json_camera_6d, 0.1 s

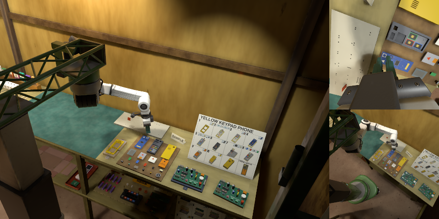R -113 144 1802, 8 81 58, 12 57 -81, 14. Base. Camera 2084, 7 -82 -57
{"arm": {"position": [-0.113, 0.144, 1.802], "rotation": [0.990, -0.133, 0.053, 0.120, 0.569, -0.814], "gripper": 0.014}, "base": [0.000, 0.000, 0.000]}

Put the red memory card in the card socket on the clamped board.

{"arm": {"position": [-0.148, 0.116, 1.837], "rotation": [0.997, -0.069, -0.039, 0.007, 0.567, -0.824], "gripper": 0.014}, "base": [0.000, 0.000, 0.000]}
